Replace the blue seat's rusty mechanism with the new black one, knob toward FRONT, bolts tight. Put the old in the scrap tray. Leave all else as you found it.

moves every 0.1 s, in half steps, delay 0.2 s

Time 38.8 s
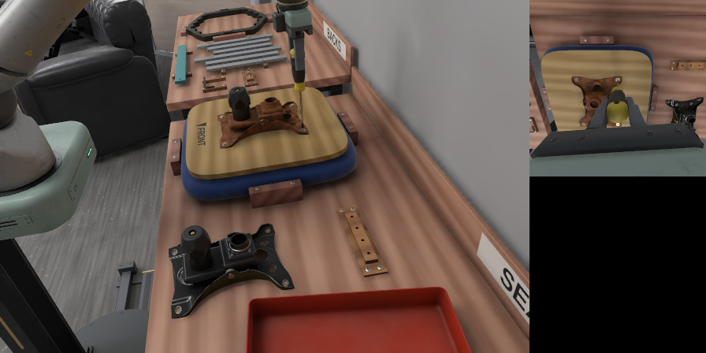C536 R509594484500600500489500401031e439512432

R500498502500618500500
R502498502500618500500
R502498500500618500500
R502500500500616500500
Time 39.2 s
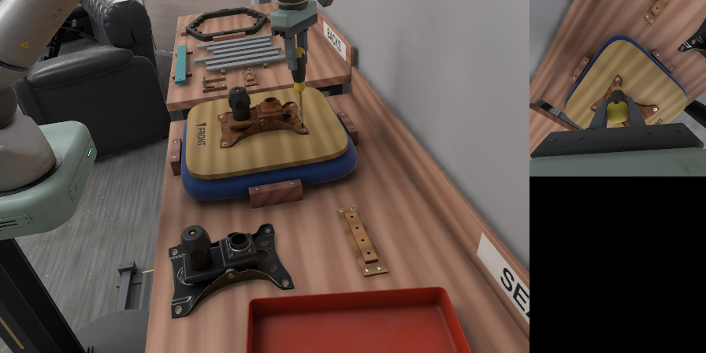C536 R509594484500600500422500437031e436509437

R502500502498616500500
R502500502498618500500
R500500500500618498500
R500498498500618498500
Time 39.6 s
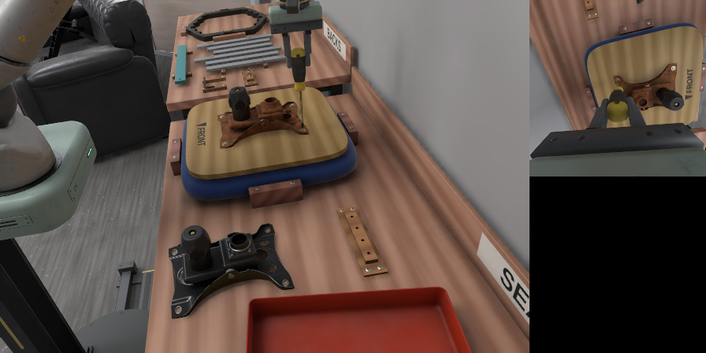C536 R510594485500600500402500521031e434508444

R500500498500618500500
R502500500500616500500
R502498498500616500500
R500498498500618500500
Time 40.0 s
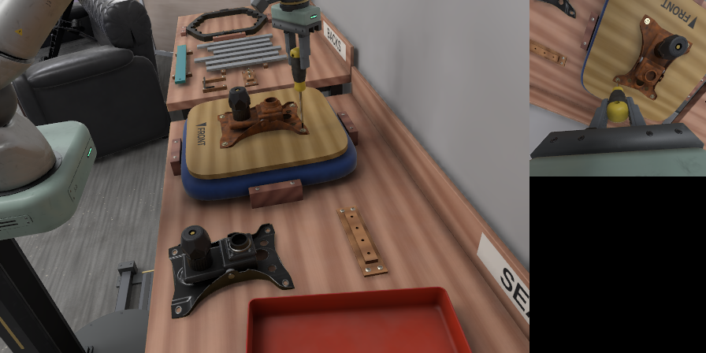C536 R510594484500600500456500590031e431507449

R500500498500618500500
R498500498500618500500
R498500498500616500500
R500500498500616498500
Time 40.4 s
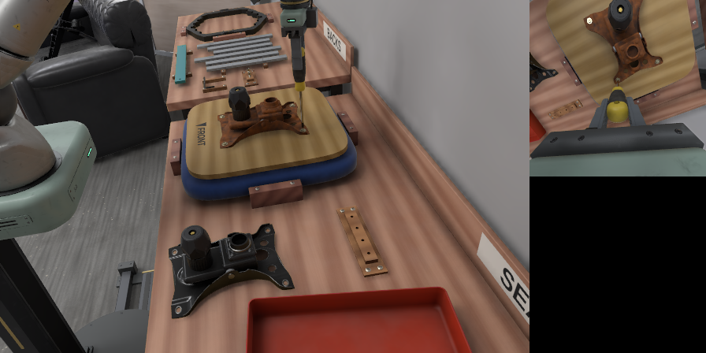C536 R510594484499600500553500585031e429507455

R500500498500616498500e490500518
R498500500500618500500
R498500498500618500500
R498500500500618500500
